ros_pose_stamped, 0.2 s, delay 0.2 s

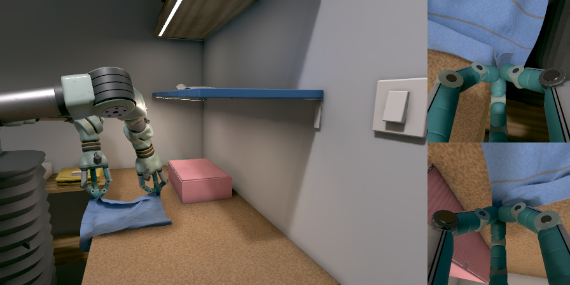R 561 36 52, 26 23 -94, -68 74 -1, 0, tips 0 -8 143, 7 3 143, -7 4 143. L 367 63 52, 5 -26 -97, -79 -60 12, 0, tips 0 10 143, 5 -4 142, -6 -4 143. Base. Camera 355 -887 385, 42 89 -17, 90 -43 1
right_pose: {position: {x: 0.5608, y: 0.0360, z: 0.0520}, orientation: {x: -0.358, y: 0.917, z: 0.061, w: 0.166}}
right_gripper: {position: 0.0002}
right_thumb: {thumb_x: 0.0000, thumb_y: -0.0084, thumb_z: 0.1427}
right_index: {index_x: 0.0070, index_y: 0.0028, index_z: 0.1428}
right_middle: {middle_x: -0.0074, middle_y: 0.0038, middle_z: 0.1427}
left_pose: {position: {x: 0.3668, y: 0.0630, z: 0.0520}, orientation: {x: 0.891, y: -0.434, z: 0.080, w: 0.105}}
left_gripper: {position: 0.0000}
left_thumb: {thumb_x: 0.0000, thumb_y: 0.0095, thumb_z: 0.1431}
left_index: {index_x: 0.0046, index_y: -0.0045, index_z: 0.1420}
left_middle: {middle_x: -0.0063, middle_y: -0.0041, middle_z: 0.1427}
base: {forward: 0.0000, left: 0.0000, turn_left: 0.000}

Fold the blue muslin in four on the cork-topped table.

right_pose: {position: {x: 0.5617, y: 0.0345, z: 0.0522}, orientation: {x: -0.357, y: 0.917, z: 0.062, w: 0.167}}
right_gripper: {position: 0.0092}
right_thumb: {thumb_x: 0.0000, thumb_y: 0.0061, thumb_z: 0.1337}
right_index: {index_x: -0.0143, index_y: -0.0076, index_z: 0.1268}
right_middle: {middle_x: 0.0135, middle_y: -0.0079, middle_z: 0.1268}
left_pose: {position: {x: 0.3671, y: 0.0619, z: 0.0527}, orientation: {x: 0.891, y: -0.434, z: 0.079, w: 0.104}}
left_gripper: {position: 0.0083}
left_thumb: {thumb_x: 0.0000, thumb_y: -0.0060, thumb_z: 0.1340}
left_index: {index_x: -0.0131, index_y: 0.0079, index_z: 0.1279}
left_middle: {middle_x: 0.0135, middle_y: 0.0072, middle_z: 0.1276}
base: {forward: -0.0002, left: 0.0000, turn_left: 0.000}
